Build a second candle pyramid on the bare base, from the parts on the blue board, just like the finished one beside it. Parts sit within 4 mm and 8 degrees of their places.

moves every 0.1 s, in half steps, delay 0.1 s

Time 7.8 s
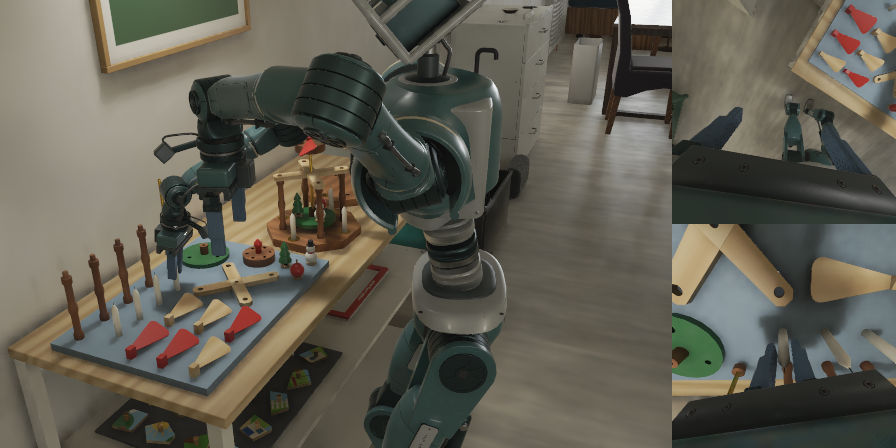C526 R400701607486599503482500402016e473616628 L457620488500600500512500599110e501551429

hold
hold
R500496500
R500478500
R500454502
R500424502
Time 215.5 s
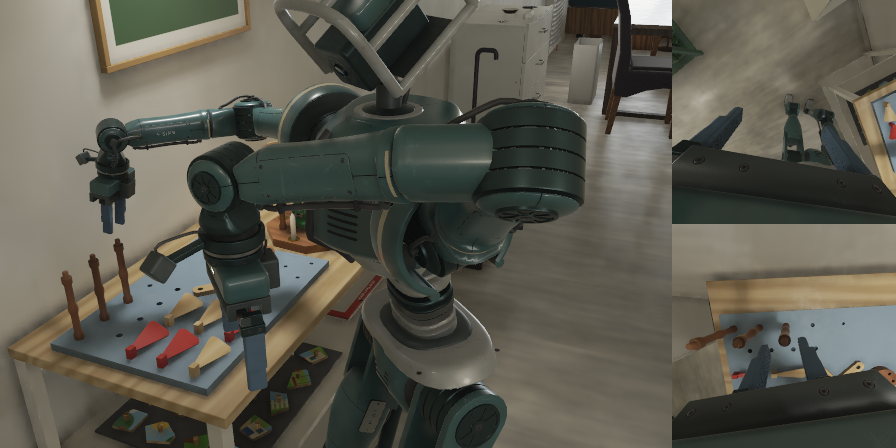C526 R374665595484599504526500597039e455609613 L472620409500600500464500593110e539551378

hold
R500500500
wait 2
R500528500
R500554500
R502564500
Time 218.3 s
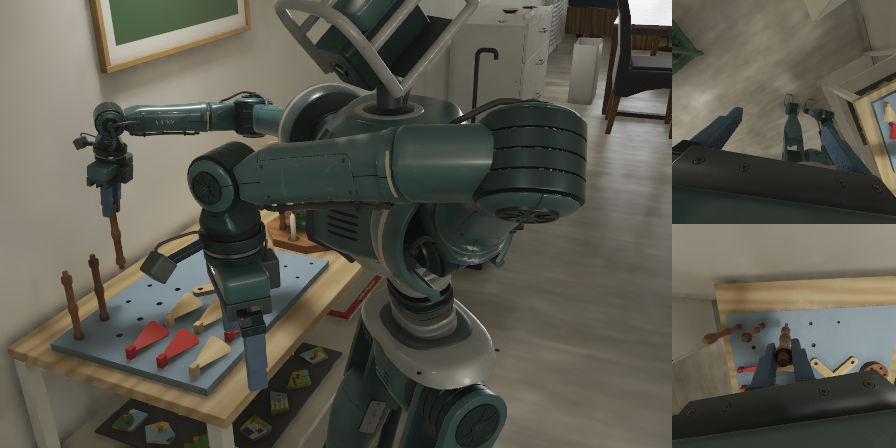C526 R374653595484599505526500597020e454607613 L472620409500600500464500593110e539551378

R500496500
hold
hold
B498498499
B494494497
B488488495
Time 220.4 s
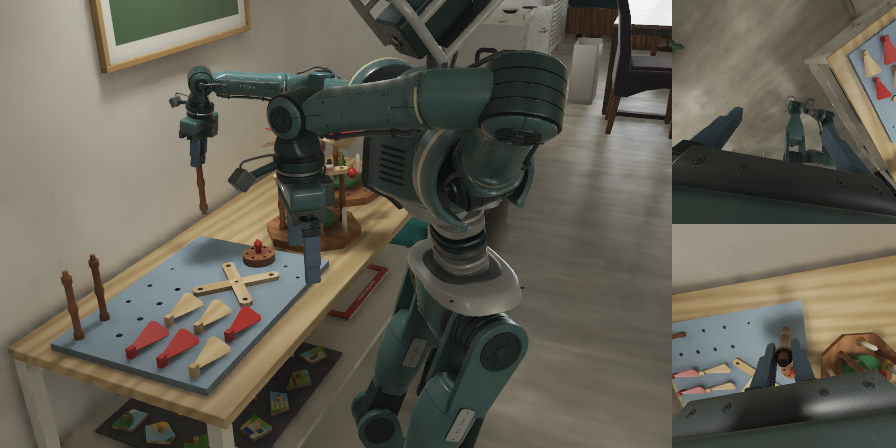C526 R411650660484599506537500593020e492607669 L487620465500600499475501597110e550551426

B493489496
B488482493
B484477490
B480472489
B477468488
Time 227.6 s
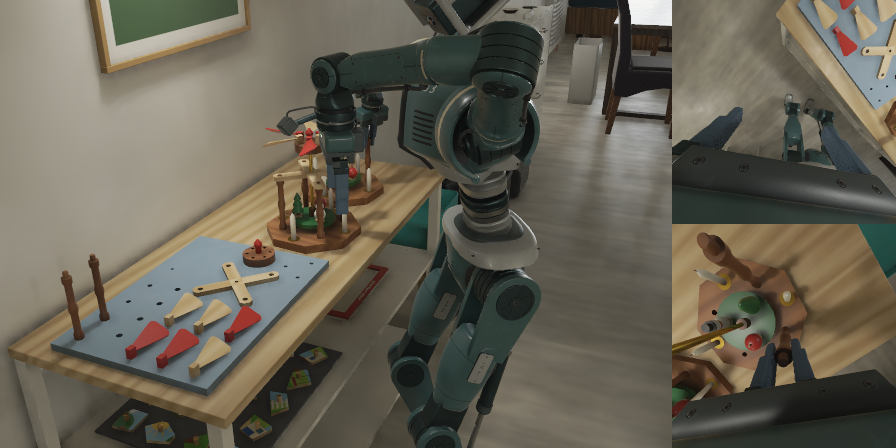C526 R524679771490599513578500563020e583590724 L500620522500600500487500599110e557551476

hold
hold
hold
R500486500
R500458500e517492492
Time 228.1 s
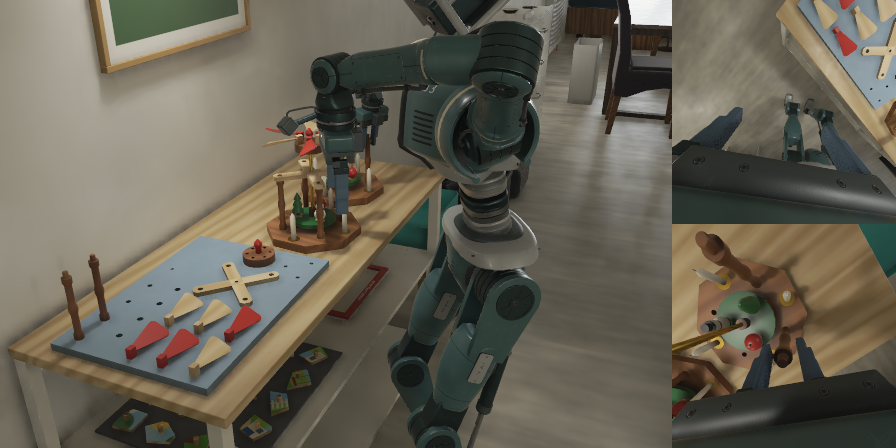C526 R524679771490599513578500563033e583590724 L500620522500600500487500599110e557551476

R500426498500498500506e521482489
R493400495e526476485
R484386486500494500500e519474488
R471384478500488500500e511474491
R453394466500480500500e496478499
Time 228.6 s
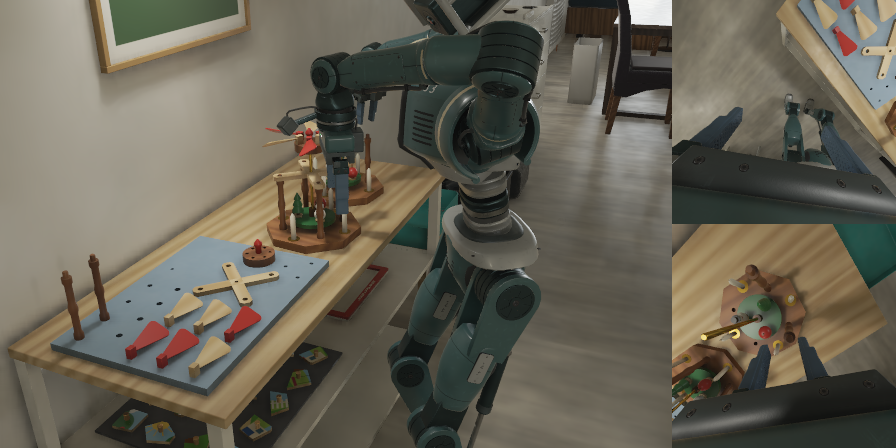C526 R522656769489599513576500565039e588585721 L500620522500600500487500599110e557551476

R435408452500472500500e481484507
R418428440498464498500e466494514
R407450431498460498500
R402466426498458500500
R399476422500456500500
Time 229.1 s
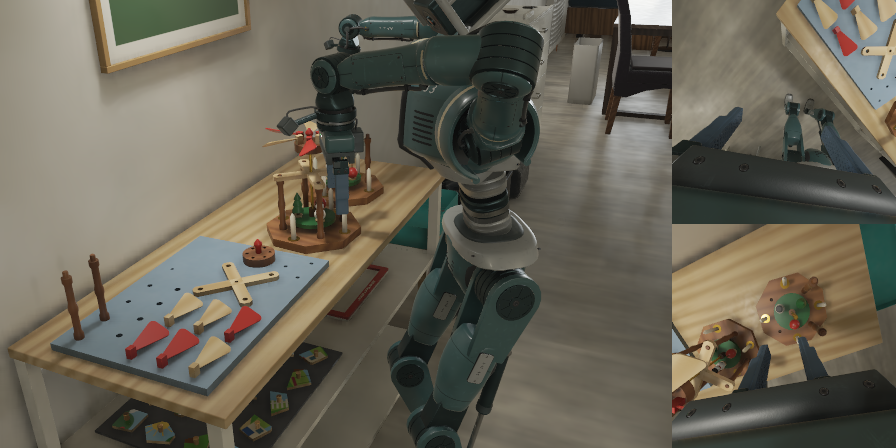C526 R503636755486599509554500584039e582582723 L500620522500600500487500599110e557551476

R399480422500454502500
R397486422500454500500e420526522
R398490424498456500500e410534520
R397492422498456500500e403538514
R399494422500456502500e398540507
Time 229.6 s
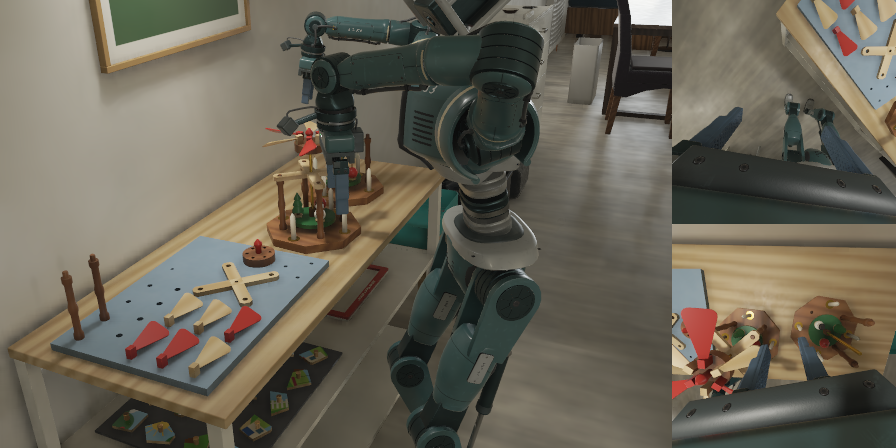C526 R476631734484599502515500599039e562587728 L500620522500600500487500599110e557551476

R399496422500456502500
R399502422500456500500
R399508422500456500500
R402516424500456500500
R404528426498456500500
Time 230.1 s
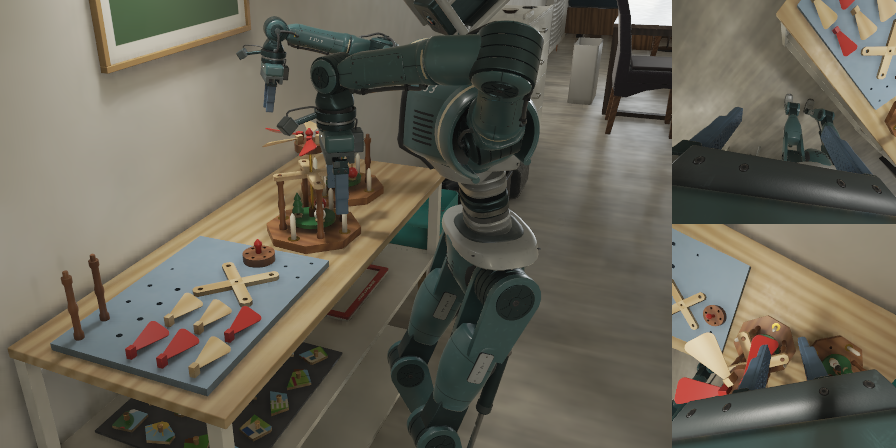C526 R450631713484599496475500597039e533598726 L500620522500600500487500599110e557551476

R406542427498458502500
R410558431500462502500
R419572436500464502500
R428586445500468502500
R442588455500474502500
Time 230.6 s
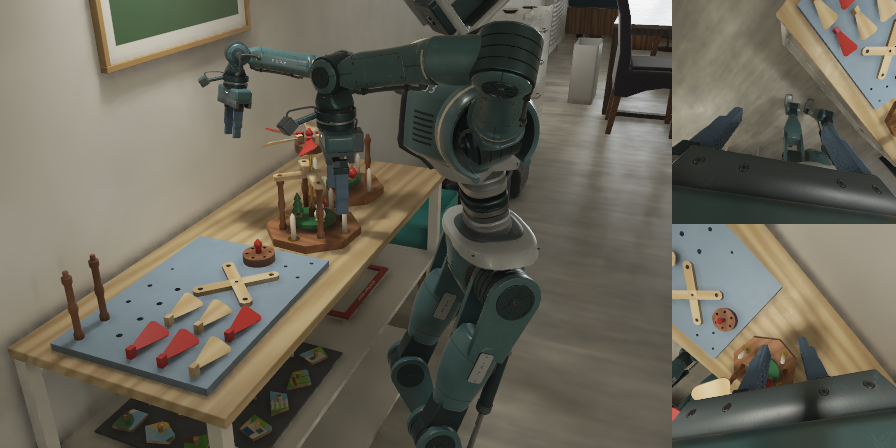C526 R427645694487599490442501581039e508606713 L500620522500600500487500599110e557551476

R455580467500480502500
R473558479500488500500
R489528491
hold
R500500502500500502500
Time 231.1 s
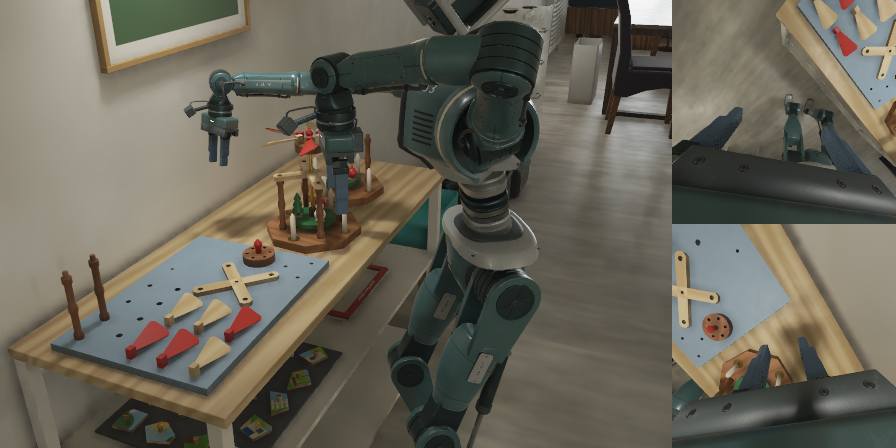C526 R419660688488599488432501573039e499612704 L500620522500600500487500599110e557551476

hold
hold
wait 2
B502503502
B506509505
B512516508
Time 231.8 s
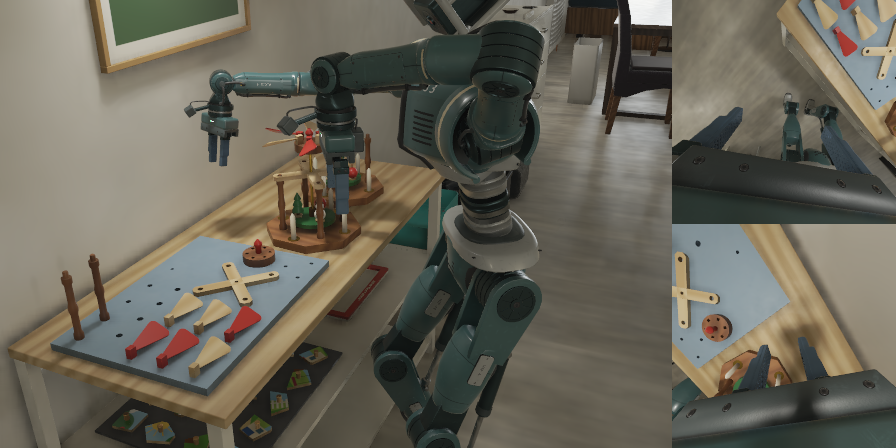C526 R418660687487598488432500573039e499612704 L500620521500600499487501599110e557551476

B517523512
B521529515
B523533517
B524535518
B524535518
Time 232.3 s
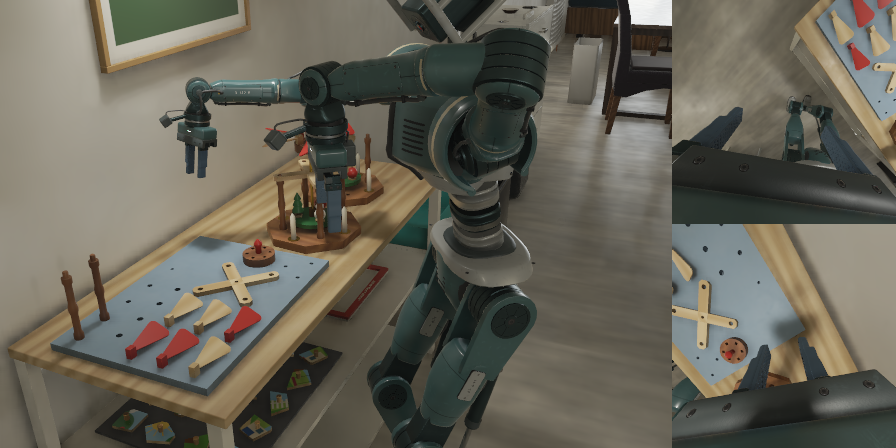C526 R405660664488598488428500569039e487612687 L495620502500600499482500598110e555551461

B523533517
B521530516
B518526514
B514520511
B509513507
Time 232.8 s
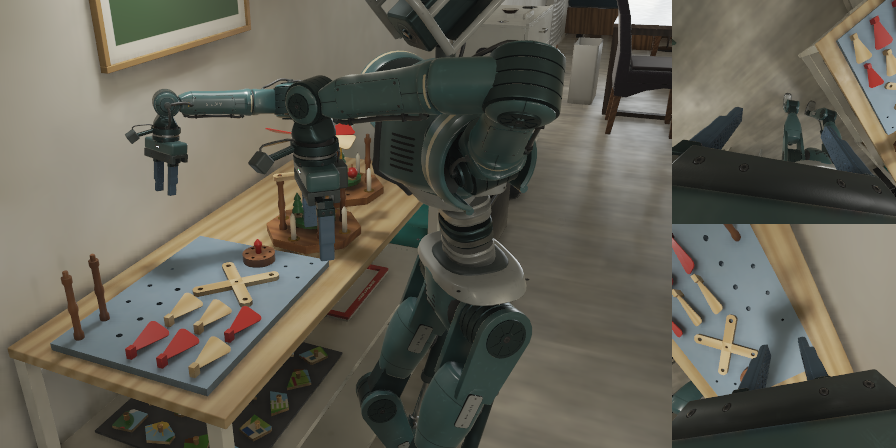C526 R393660636489599487424500565039e473612663 L492620480500600500476500597110e554551442

B504506503
B504504502
B510509505
B518517510
B525525515
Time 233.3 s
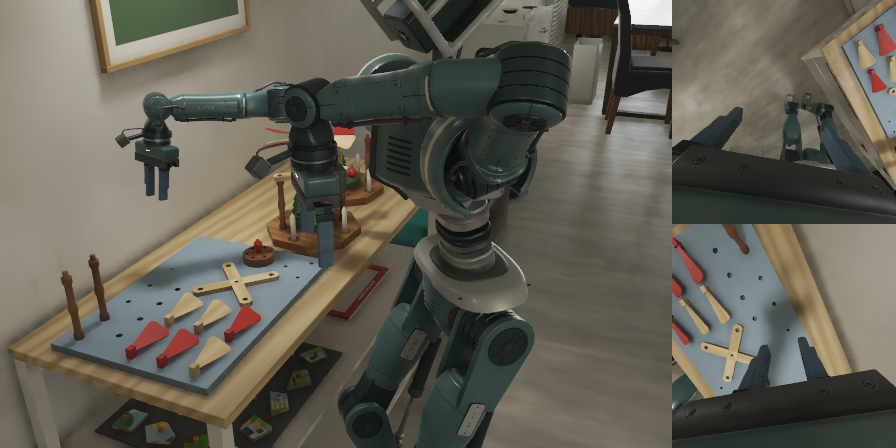C526 R389660628489598486423500564039e468612656 L491619474500600499474501597110e554551436

B530530518
B533533519
B533534519
B532533519
B529530517
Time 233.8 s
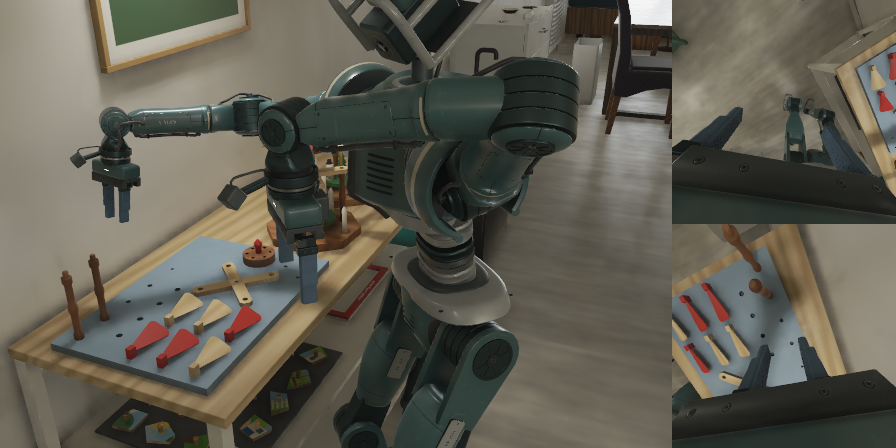C526 R373660596490599486419500558039e451612631 L485620450500600500468500595110e550551418

B524525514
B518518511
B511510507
hold
hold
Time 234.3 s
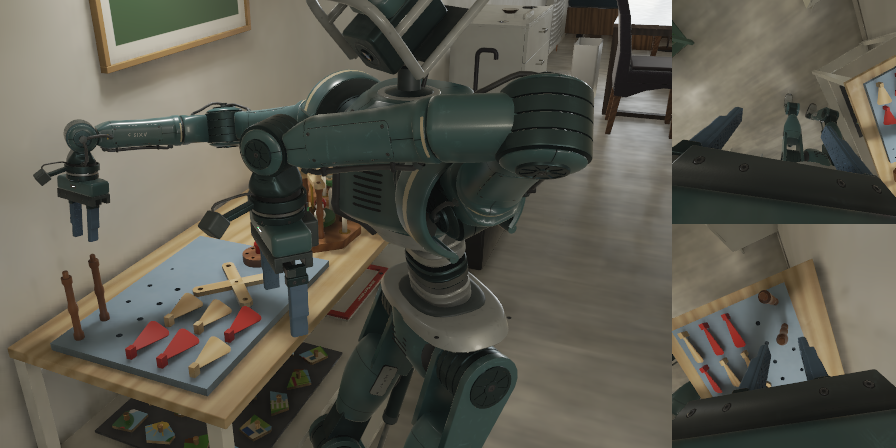C526 R364660576491599486416500555039e439612612 L482620434500600500464500593110e549551403

hold
hold
hold
hold
hold
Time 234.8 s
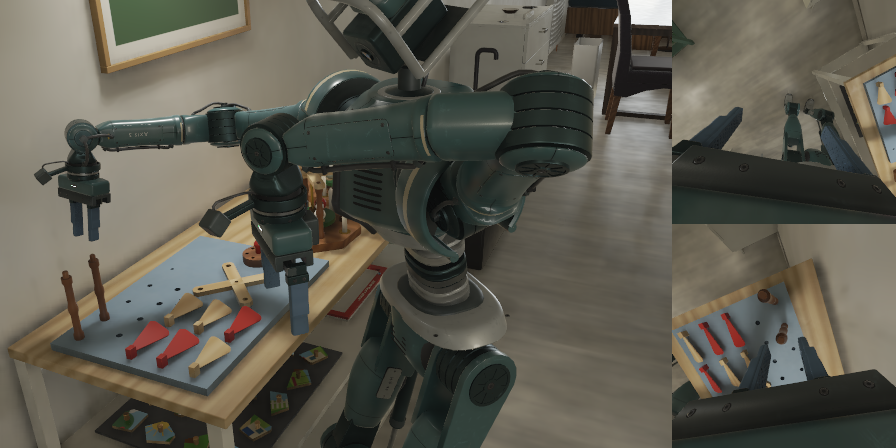C526 R364660577490598486416500555039e439612612 L482620435500600500464500593110e549551403

R500512500
R498526498
R500534498
R500532500
R500520500
hold
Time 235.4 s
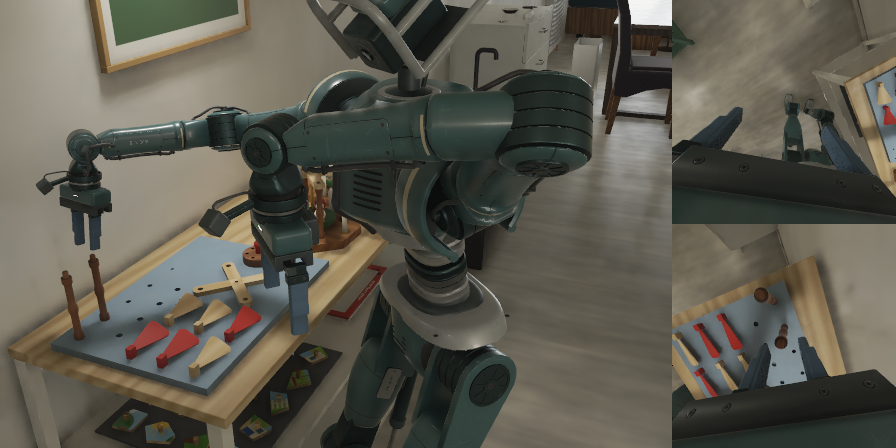C526 R364666577490598486416500555039e440614611 L482620435500600500464500593110e549551403

R500502500
R500500500
hold
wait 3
Re499486504
Re497474506
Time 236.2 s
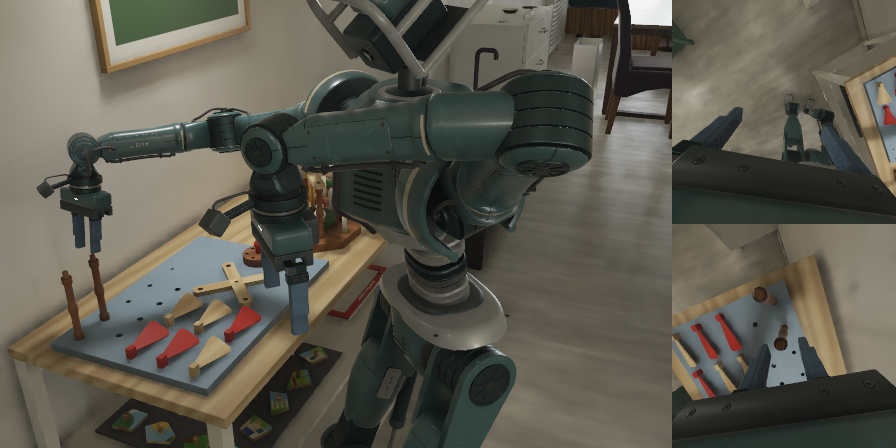C526 R364667576491599486416500555039e440615611 L482620435500600500464500593110e549551403

Re495472505
Re497472504
R500500500e494470503
Re496472502
Re496474501
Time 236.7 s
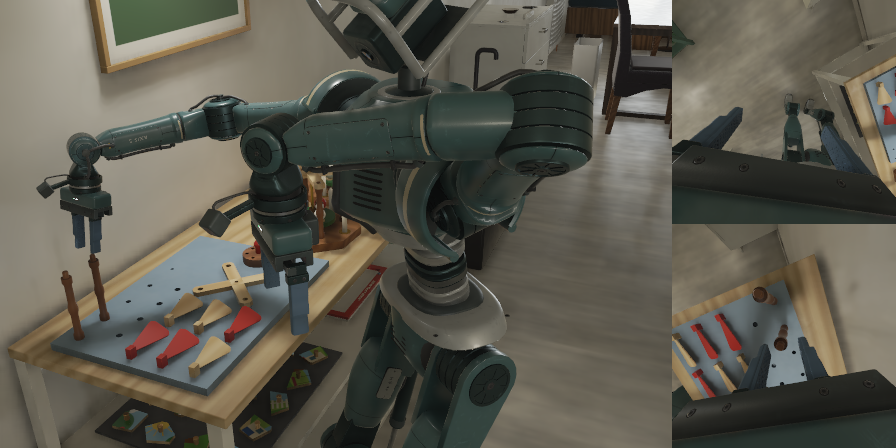C526 R364667576490599486416500555039e439607612 L482620435500600500464500593110e549551403

Re494472499
Re496474499
hold
hold
hold
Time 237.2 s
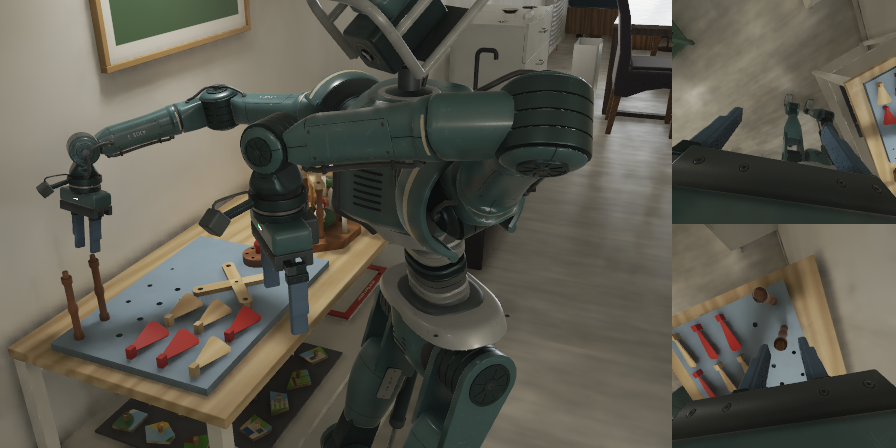C526 R364667576490598486417500555039e438601612 L482620435500600500464500593110e549551403

R500500500
hold
R502504500
R506528497
R509552495502500500500
R507560495
R503552496
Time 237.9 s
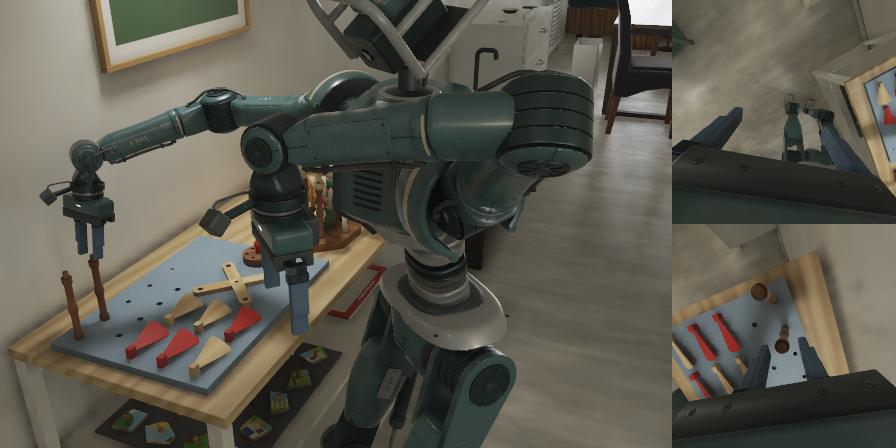C526 R365673576491599486417500555039e438604612 L482620435500600500464500593110e549551403

R500532500
R500510500500500500461
R500500500
hold
hold
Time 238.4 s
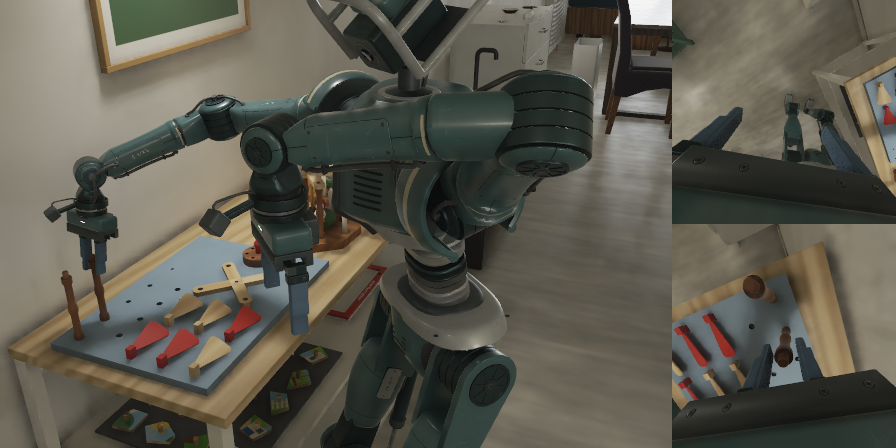C526 R366680576491599486416500555028e438607611 L482620435500600500464500593110e549551403

hold
hold
R500496500
R500476500
R501450504500502500500
R504418514500508500500
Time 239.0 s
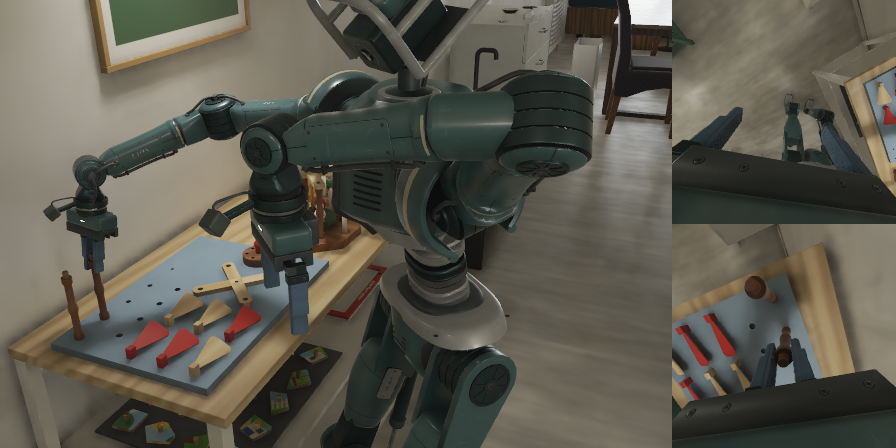C526 R366678575491599486416500555020e438606611 L482620435500600500464500593110e549551403

R508396527500514500500
R514390549500526500500
R521396568500536498500e537456550 Le498500500
R525402582500544498500
R525408584500546500500
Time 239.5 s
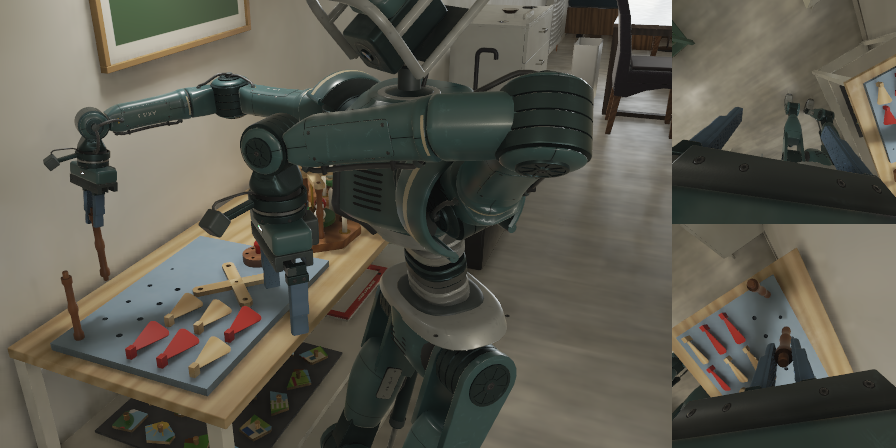C526 R369653585488599488428500569020e444596621 L482620435500600500464500593110e549551403

R521424572500540500500
R517442554500530500500
R510468531502516498500
hold
hold
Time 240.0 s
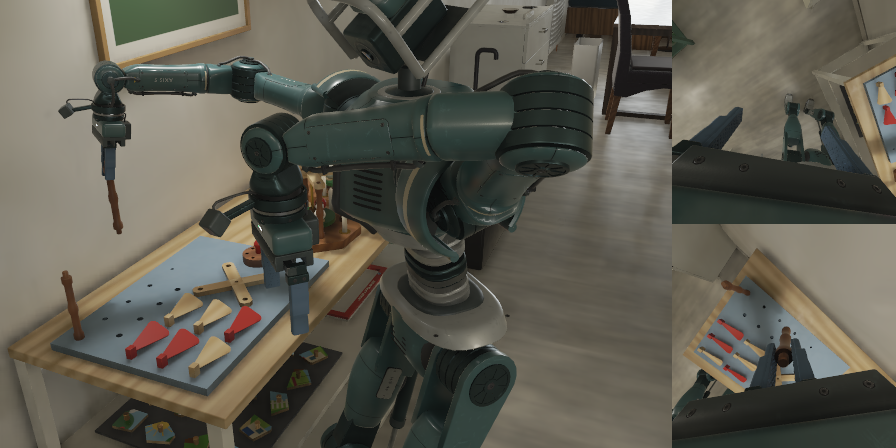C526 R374635602485599492453500588020e452591630 L482620435500600500464500593110e549551403

hold
B499499499
B496496495
B490490488
B483482480
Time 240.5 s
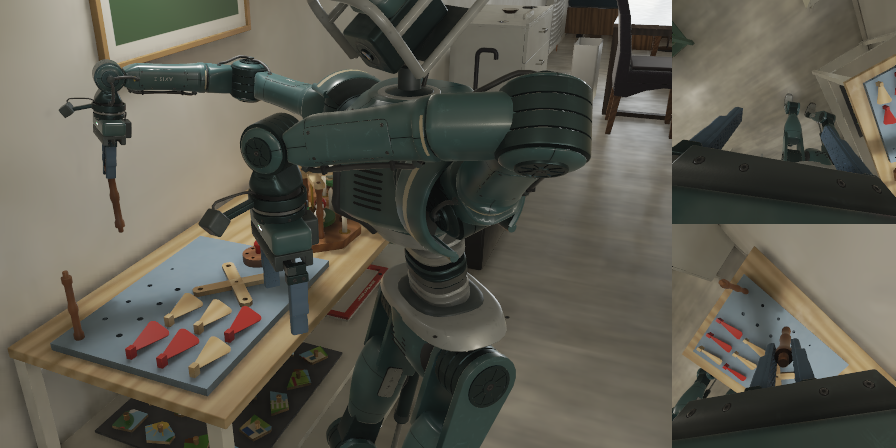C526 R374635603486599493453500588020e452591631 L482620435500600500465500594110e549551404

B476476472
B471471466
B468468462
B468467461
B469469462
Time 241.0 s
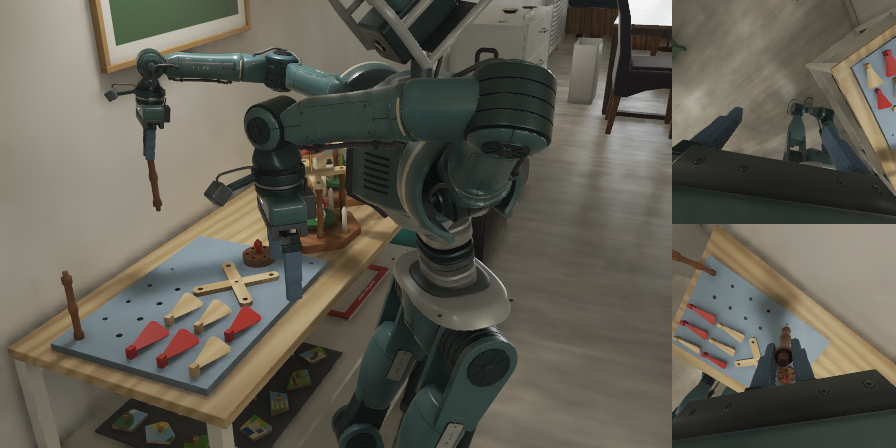C526 R391635636485599494463500593020e472591655 L481620458500600500475500597110e544551420

B471472465
B475476471
B482481478
B489488486
hold
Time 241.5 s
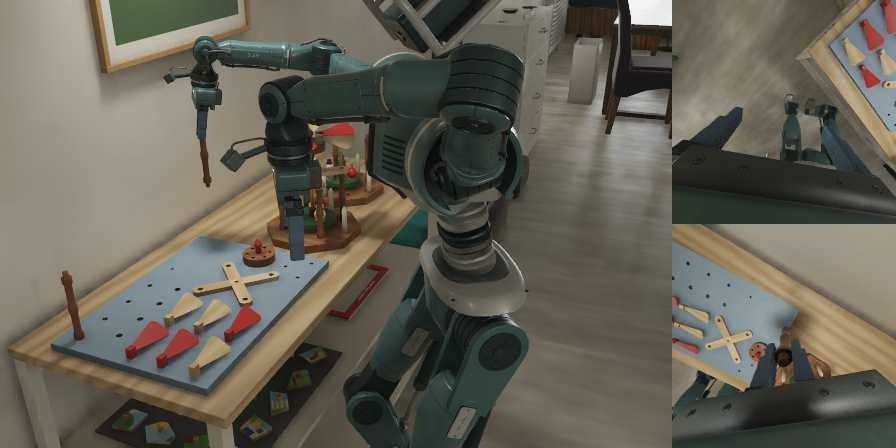C526 R415635671484599496474500596020e497591680 L483620484500600499486501599110e540551438

B498496496
B496491492
B492483484
B489477479
B486472474
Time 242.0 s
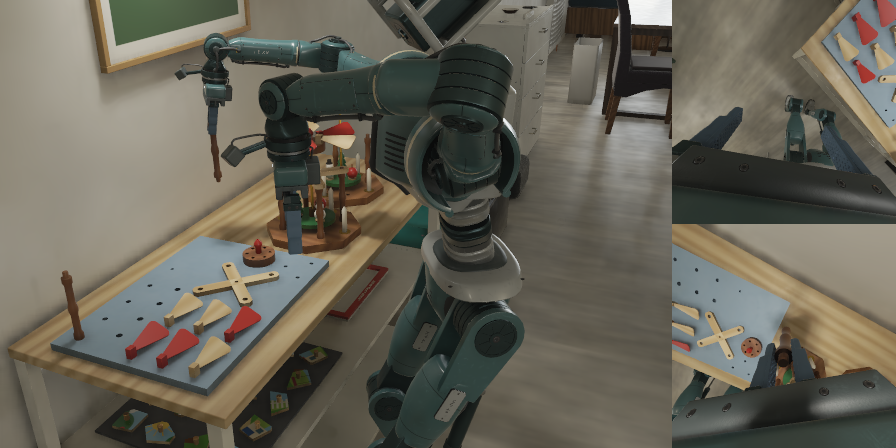C526 R420635680485599497477500597020e503591687 L482620490500600500490500599110e538551443

B485468471
B484466469
B483465468
B483465468
B484467469
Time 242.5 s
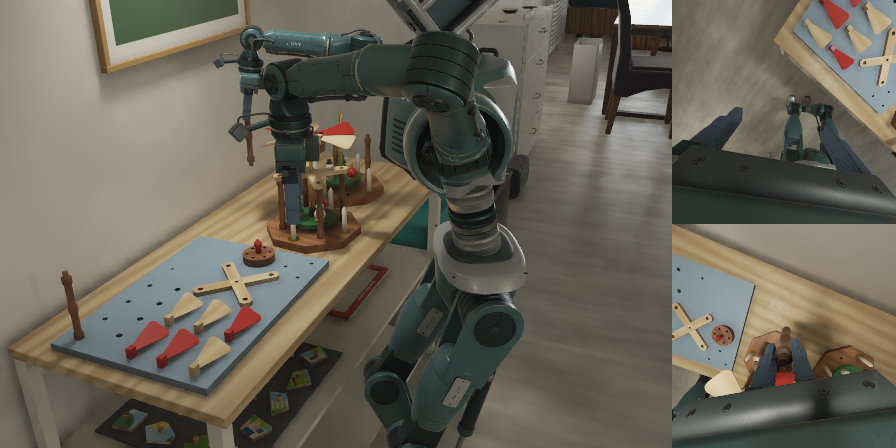C526 R440635711484599498487500599020e523591709 L482620516500600500500500600110e532551463

B486470472
B488475477
B490480482
B493486487
B497493493
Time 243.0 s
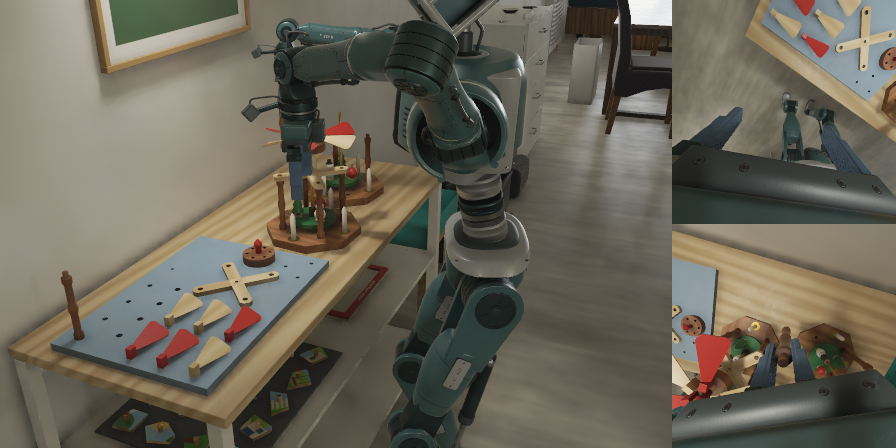C526 R461635737484599499497500600020e543591727 L484620539500600499510501600110e529551481

hold
hold
hold
hold
hold
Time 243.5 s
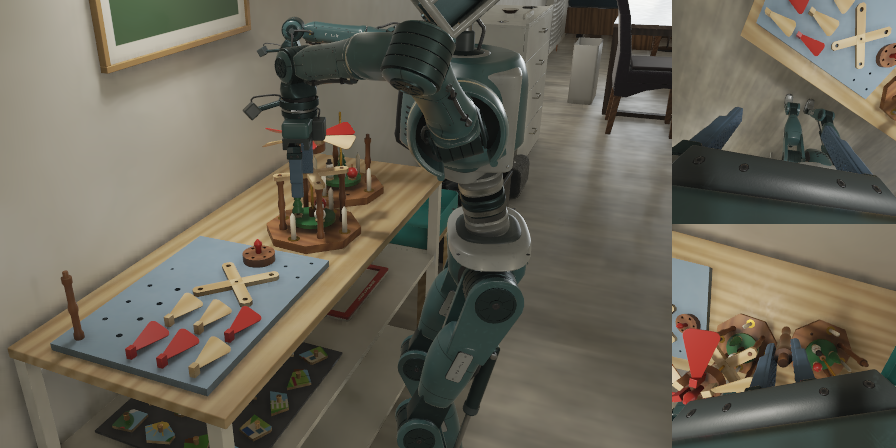C526 R463635740484599500498500600020e546591729 L484620542500600500511500599110e529551483

hold
hold
R516522516500512500500
R533548536500524500500
R551574554500536500500
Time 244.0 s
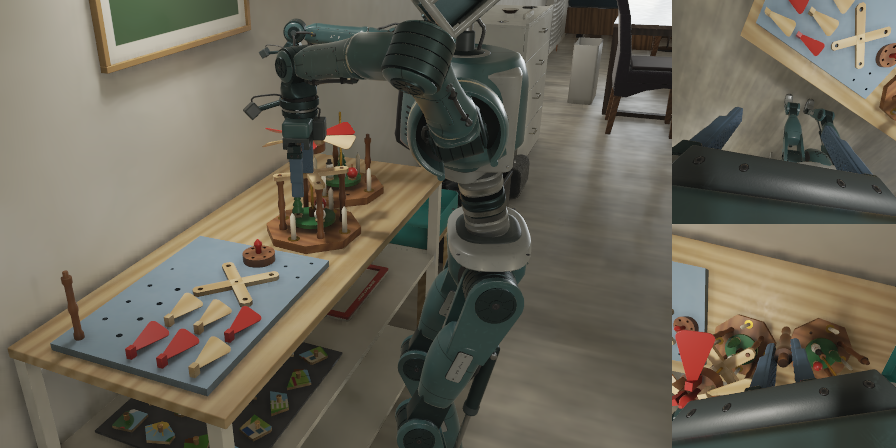C526 R466638742484599501504500600020e547592729 L484620542500600500511500599110e529551483

R558584561500542500500
R556576557500540500500
R542558545500530502500
R523532525502518502500
hold
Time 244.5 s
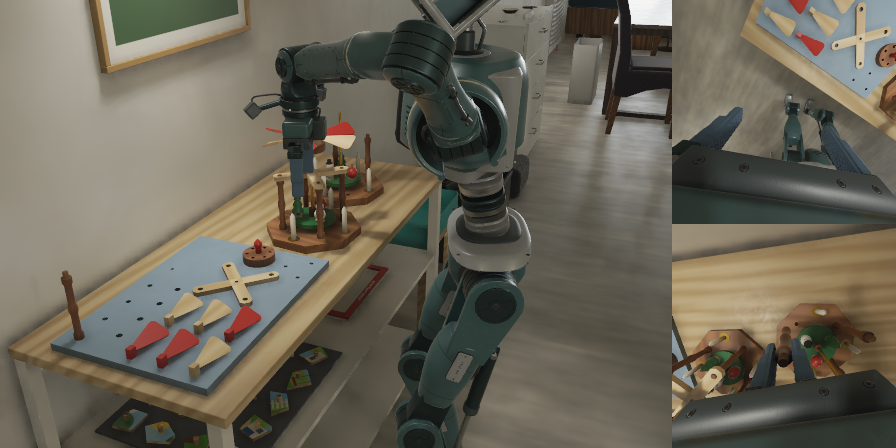C526 R478656756484599505535500594020e558596732 L484620542500600500511500599110e529551483

R500500500
hold
R500500500
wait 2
R509512509500506500500
R519528520500512500500
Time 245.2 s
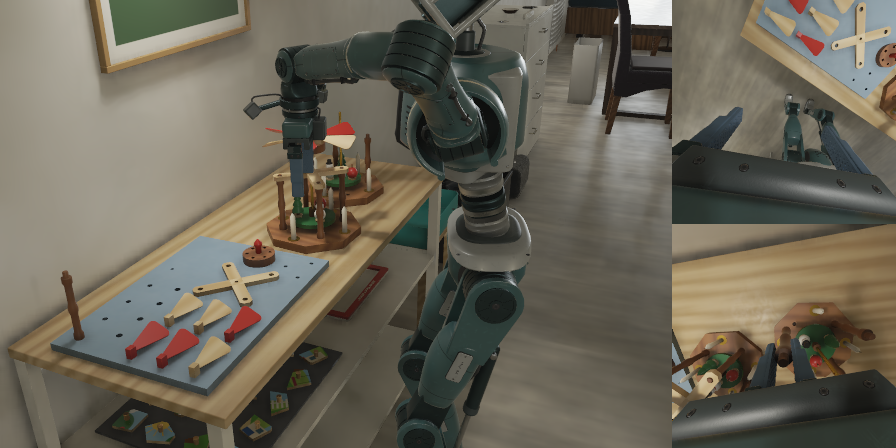C526 R478657756484599506536500593020e559597732 L484620542500600500511500599110e529551483

R523552525500516500500
R519564522500516500500
R512560513
R505546505
R502526500500500500500
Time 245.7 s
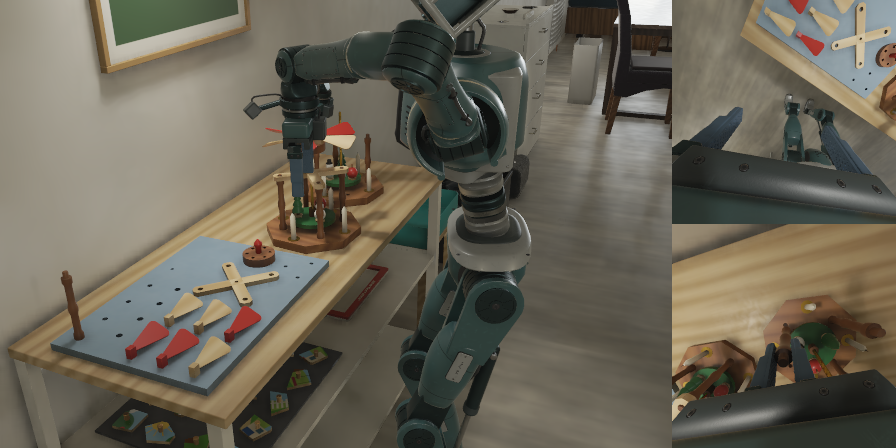C526 R483670761486599508546500589020e560599732 L484620542500600500511500599110e529551483

hold
hold
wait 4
R498500500
R492502503
R490504503
